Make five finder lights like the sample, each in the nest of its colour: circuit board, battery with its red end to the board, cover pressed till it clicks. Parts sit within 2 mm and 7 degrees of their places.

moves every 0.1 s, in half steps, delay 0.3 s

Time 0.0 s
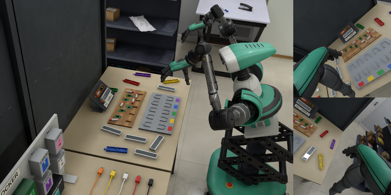C534 R583698689499600499404500529096t515488623i521606624m504606625r487607622l472604602e643697742 L551700587499600500596501470096t515512623i521394624m504394625r487393622l472396602e601723543

hold
R502494499 L502494499
R504484498e497492499 L504484498e505486497
R506472499501500502500e496482497 L506472499501500502500e508474498
R508460498e501468497 L508460498e510462497
R508454498501500502500e503462496 L508454498e505458502
R505444497e505452493 L504444500e501450506
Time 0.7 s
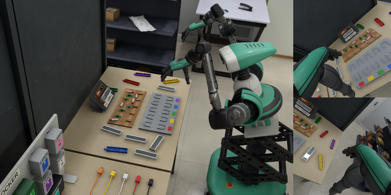C534 R583695689499600499404500529096t515488623i521606624m504606625r487607622l472604602e643697742 L551698586499600500596501470096t515512623i521394624m504394625r487393622l472396602e601722543

R502446499e507450492 L503446501e501450506
R500450500e510450493 L500448500501500502500e504450504
R500454500e511454495 L500454500e507454501
R500460500e510456497 L500460500e509456500
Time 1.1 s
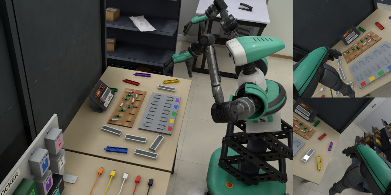C534 R585685688498600500404498529096t515488623i521606624m504606625r487607622l472604602e644689741 L553687586499600501595502470096t515512623i521394624m504394625r487393622l472396602e602713543

R500458500e513456498 L500460500e509456500
R500456500e512456496 L500456500e508454503
R500458500e512456496 L500456500e508454503
R500458500e510456497 L500458500e506454504
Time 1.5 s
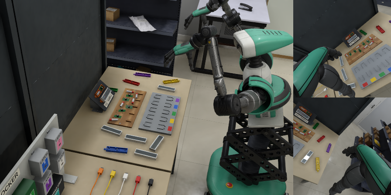C534 R584674688498600500404499529096t515488623i521606624m504606625r487607622l472604602e646677739 L553677586498600501595502470096t515512623i521394624m504394625r487393622l472396602e604701544

R500456500e512454496 L500456500e508454503
R500458500e512454496 L500458500e508454503
R498460501e512456496 L500460500e508454503
R498458501e509456496 L498460501e506456504
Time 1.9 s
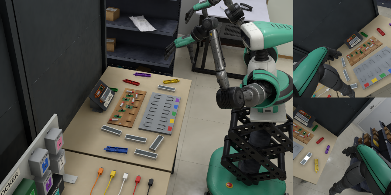C534 R584666688498600500404499529096t515488623i521606624m504606625r487607622l472604602e648670738 L553669586498600501595502470096t515512623i521394624m504394625r487393622l472396602e605694544

R498456501e508454494 L498456501499500498500e505454506
R498454501e511454495 L498454501e504452507
R498456501e511456495 L498456501e505456506
R498460501e508458494 L498460501e504460507
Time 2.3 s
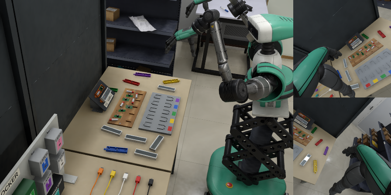C534 R584658688498600500404499529096t515488623i521606624m504606625r487607622l472604602e650660737 L552660586498600501595502470096t515512623i521394624m504394625r487393622l472396602e607685545

R498464501e506462495 L498464501e502464508
R498464501499500498500e504464496 L496464502e500466509
R498466501e505464497 L496466502e501466506
R498472501e506464499 L498472501e502470504
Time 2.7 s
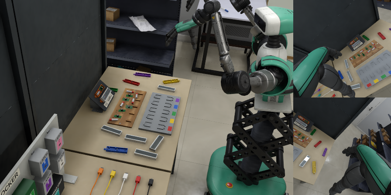C534 R584649688498600500404499529096t515488623i521606624m504606625r487607622l472604602e652651736 L552652586499600501595501470096t515512623i521394624m504394625r487393622l472396602e607675546

R496486502e503480501 L498486501497500499500e500484504
L498496501e495496507
Le497502504
hold
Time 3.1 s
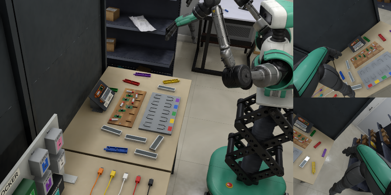C534 R583643689499600499404499529096t515488623i521606624m504606625r487607622l472604602e653643735 L551645587499600500595501470096t515512623i521394624m504394625r487393622l472396602e608668548

hold
hold
hold
B503504502
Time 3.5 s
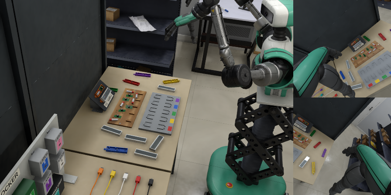C534 R582643689499600499404500530096t515488623i521606624m504606625r487607622l472604602e653643736 L551646587499600500595500470096t515512623i521394624m504394625r487393622l472396602e607668548

B508511506
B514520511
L491504491502500499500 B519527516
B525534520
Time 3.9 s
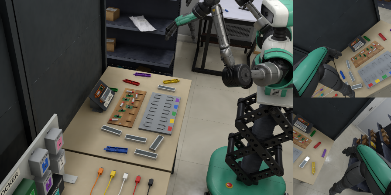C534 R583643688499600499404499529096t515488623i521606624m504606625r487607622l472604602e653642735 L551645586499600499596501471096t515512623i521394624m504394625r487393622l472396602e607668548

B529541523
B532546526
B535550528
B537554531
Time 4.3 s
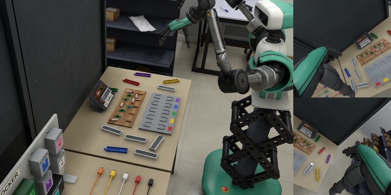C534 R566643671499600499403499524096t515488623i521606624m504606625r487607622l472604602e633642722 L540645567499600500597501476096t515512623i521394624m504394625r487393622l472396602e598668532

B539557532
B540558533
B540557532
B539557532
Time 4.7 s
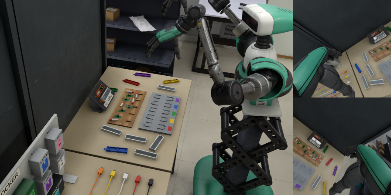C534 R546643648499600499401499516096t515488623i521606624m504606625r487607622l472604602e613642706 L528645542499600500599501483096t515512623i521394624m504394625r487393622l472396602e590668514

B537555531
B536551529
B533546526
B529541523
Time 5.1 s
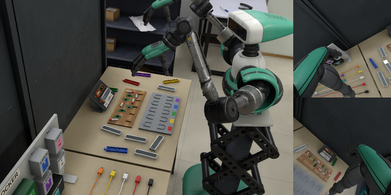C534 R523643615500600499400500507096t515488623i521606624m504606625r487607622l472604602e585642680 L515646509499600500600501492096t515512623i521394624m504394625r487393622l472396602e580668487

B524535520
B520528516
B515520512
B509513508
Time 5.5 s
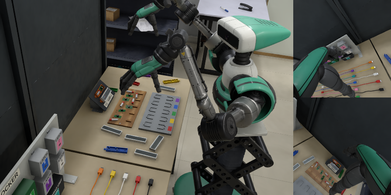C534 R508643589500600499400500500096t515488623i521606624m504606625r487607622l472604602e564642657 L507646482500600500600500500096t515512623i521394624m504394625r487393622l472396602e574668464

hold
hold
R505498506
hold
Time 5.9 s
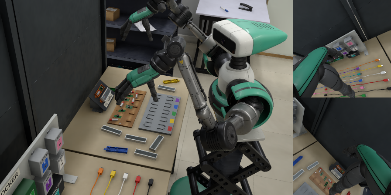C534 R502643577500600499400500497096t515488623i521606624m504606625r487607622l472604602e554642645 L505646470500600500600500503096t515512623i521394624m504394625r487393622l472396602e571668453

hold
hold
hold
hold
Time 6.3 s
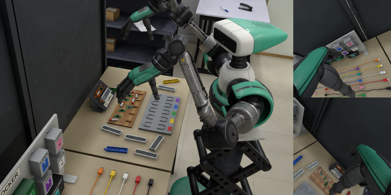C534 R503643579499600499400499497096t515488623i521606624m504606625r487607622l472604602e554642645 L506645472499600500600501503096t515512623i521394624m504394625r487393622l472396602e571668453

hold
hold
Rr500498500
Ri501500500m501500500r500475500l501490505
